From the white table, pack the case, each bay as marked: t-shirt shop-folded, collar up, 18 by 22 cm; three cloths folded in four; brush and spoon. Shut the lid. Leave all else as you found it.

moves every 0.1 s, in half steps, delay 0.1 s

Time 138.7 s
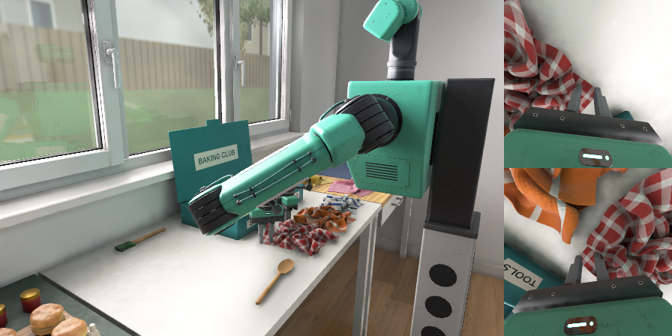C514 R536634554500600500534500406024e590553626 L515634521500600500401500483023e481571435

L502504499
hold
R502504499500500500495 L503504500500500500495
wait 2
R503504500501500502500 L502502499
R503504500501500502496 L502504499500500500496
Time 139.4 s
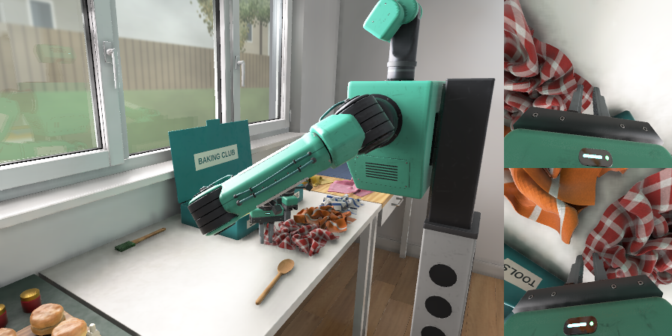C514 R537634554500600499534499406019e590553626 L515634521500600500401500483019e481571435

hold
R501504502500500500496 L502504499500500500495
hold
R501504502503500500497 L502504499500500500497
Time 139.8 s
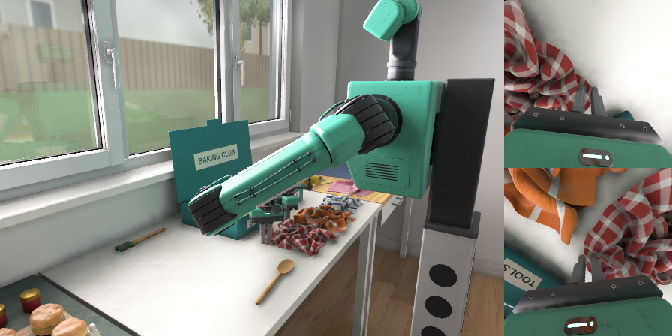C514 R537634554500600499534499406012e590553626 L515634521500600500401500483011e481571435

hold
R501504502501500502497 L502504499500500500497
hold
R501504502500500500507 L502504499500500500507
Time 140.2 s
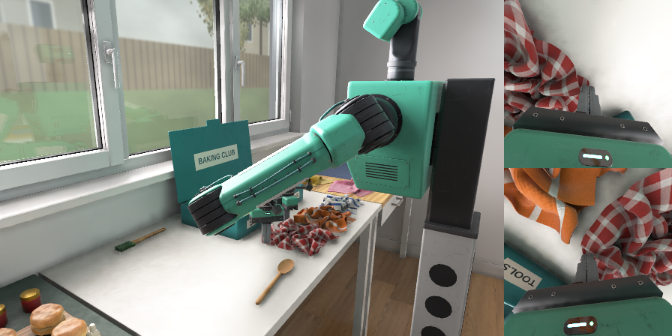C514 R537634554500600500534500406000e590553626 L515634521500600500401500483000e481571435

hold
R503504500
hold
R503504500501500502495 L502504499500500500495
hold
